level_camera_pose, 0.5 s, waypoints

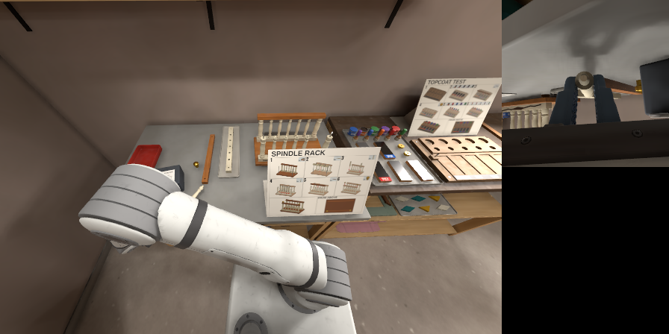R -288 666 301, 38 60 70, -88 0 48, 16. Base. Camera 706, 0 79 62, 100 0 0
R428667325538560570412500548016 B500500500

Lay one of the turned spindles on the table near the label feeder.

R428672325538560570412500547000
